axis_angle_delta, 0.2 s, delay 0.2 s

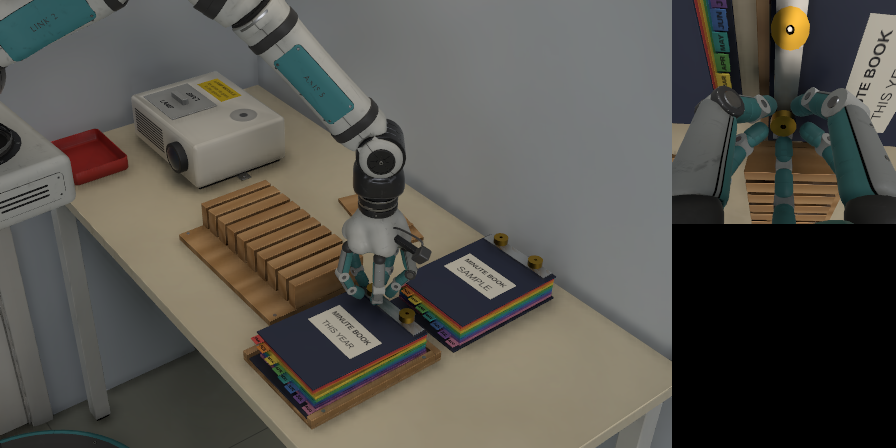R 506 -387 825, 0 0 -100, -58 82 0, 33, tips 0 -25 146, 23 -7 146, 14 20 146, -15 20 146, -23 -7 147. Base. Camera -312 -1234 1756, 54 62 -57, 76 -65 1

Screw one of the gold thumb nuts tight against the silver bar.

position: 0.0 0.0 -0.1; rotation: 0.10 0.20 -0.97 0.4; gripper: 2.4; thumb: 0.0 0.5 0.0; index: -0.4 0.1 0.0; middle: -0.2 -0.4 0.0; ring: 0.3 -0.4 0.0; little: 0.5 0.1 0.0
base: 0.0 0.0 0.0
